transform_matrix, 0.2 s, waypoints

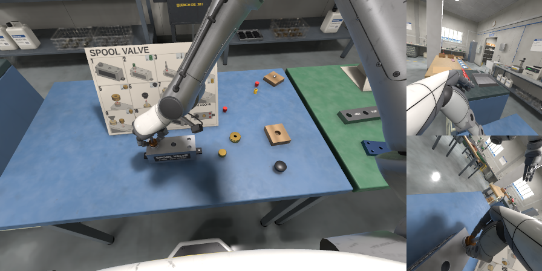R 473 123 87, 24 14 -96, -35 94 5, 11, tips 15 31 134, 17 67 135, 7 49 68, -11 47 61. L 412 514 330, 75 6 -66, -7 -98 -18, 104, tips 9 10 133, 25 -112 135, 6 -113 135, -11 -113 131. Base. Head -6 54. Camera 126 -4 578, 58 -6 -81, -10 -100 0
right matrix: -0.908 -0.346 0.238 0.473 -0.321 0.937 0.140 0.123 -0.271 0.051 -0.961 0.087; gripper: 0.011; thumb: 0.015 0.031 0.134; index: 0.017 0.067 0.135; middle: 0.007 0.049 0.068; ring: -0.011 0.047 0.061
left matrix: 0.657 -0.070 0.751 0.412 -0.177 -0.982 0.064 0.514 0.733 -0.175 -0.657 0.330; gripper: 0.104; thumb: 0.009 0.010 0.133; index: 0.025 -0.112 0.135; middle: 0.006 -0.113 0.135; ring: -0.011 -0.113 0.131
base: 0.000 0.000 0.000
head: -0.100 0.942

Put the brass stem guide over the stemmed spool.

right matrix: -0.908 -0.346 0.238 0.472 -0.321 0.937 0.140 0.122 -0.271 0.050 -0.961 0.088; gripper: 0.000; thumb: 0.015 0.039 0.132; index: 0.018 0.059 0.133; middle: 0.007 0.049 0.069; ring: -0.011 0.046 0.061
left matrix: 0.656 -0.070 0.751 0.412 -0.178 -0.982 0.065 0.515 0.733 -0.176 -0.657 0.330
head: -0.097 0.941
